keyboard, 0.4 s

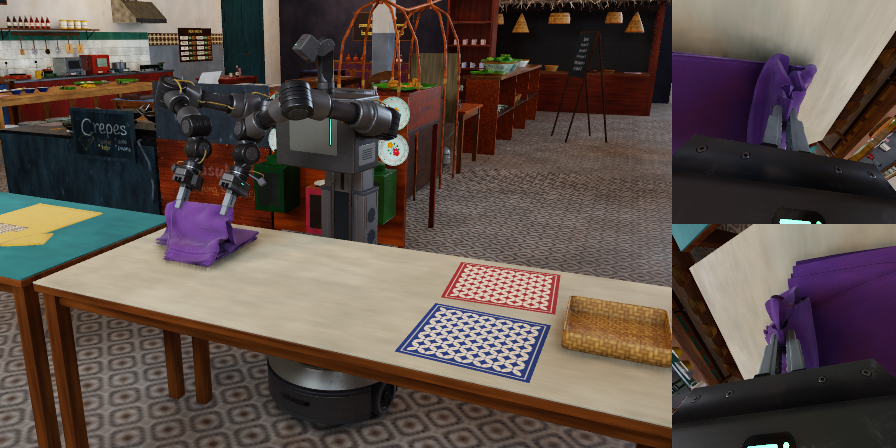R -530 551 2023, -26 86 -45, 34 51 79, 8. L -363 551 1942, -31 85 -42, -34 -51 -79, 8. Base. Camera 689, 0 29 96, 100 0 0

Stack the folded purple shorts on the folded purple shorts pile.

R> d11 f22 w30 i2 l1 x4 L> d11 f22 w30 i2 l1 x4
